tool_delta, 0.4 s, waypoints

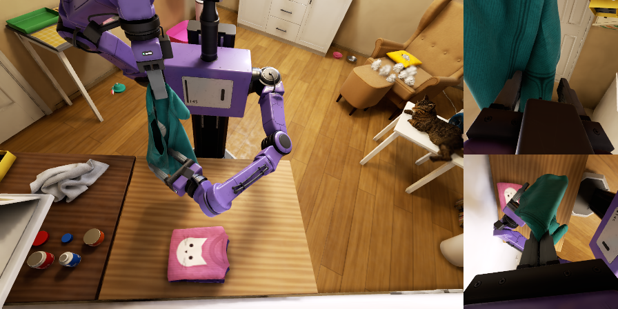R -137 335 396, 9 99 -12, -30 14 94, 7. L -160 552 342, -80 4 60, -60 0 -80, 64. Base. Camera 883, 8 82 56, 100 -10 0

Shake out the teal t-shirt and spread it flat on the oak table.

R500500500500500500501 L500500500 B500500500
